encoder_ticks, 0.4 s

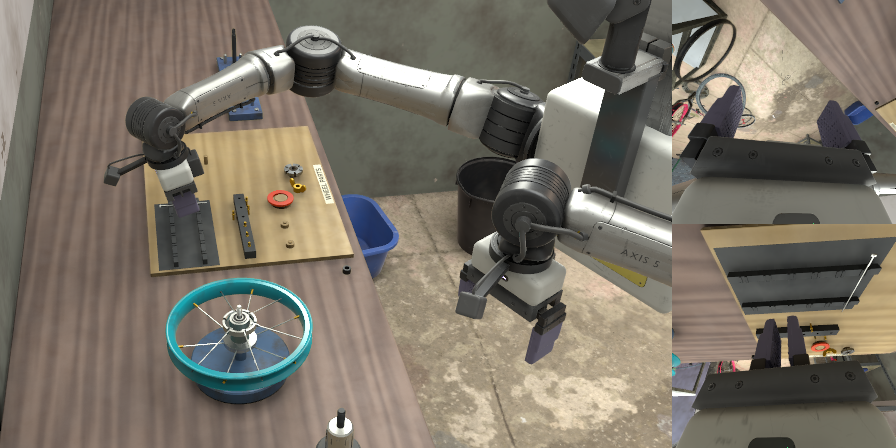R joints 106 61 -112 69 -74 98 26, 533 -529 944, -21 8 -97, -34 -94 0, 12. L joints 122 32 -98 94 118 -97 62, 500 136 1140, 0 0 -100, 0 -100 0, 94. Torso joints 223. Base. Camera 1157 561 1830, -54 -60 -60, -77 64 5
3260,2740,775,2831,1205,3161,2345,12,3440,2412,932,3119,3390,940,2754,94,223,0,0,2048

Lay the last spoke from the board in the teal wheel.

3258,2788,741,2741,1211,3190,2284,12,3440,2412,932,3118,3389,940,2753,94,224,0,0,2048
